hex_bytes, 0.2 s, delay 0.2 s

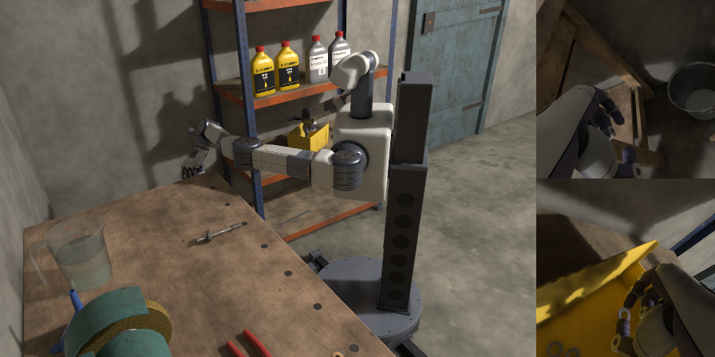R 158 947 2136, 1 99 13, 13 -13 98, 7, tips 18 31 107, 19 61 108, 6 44 64, -10 42 57, -22 41 52. L -361 782 1403, 0 100 0, 67 0 74, 17, tips 17 -24 106, 17 -69 108, 6 -43 74, -10 -40 66, -22 -39 60. Base. Camera 1015, -4 49 87, 100 7 0

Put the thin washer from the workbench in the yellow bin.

8007EC8D783E7FB80CFFF800800800800800800800800800800800800800800800800800800800800800D13800800800800800800800800800800800800800800800800800800
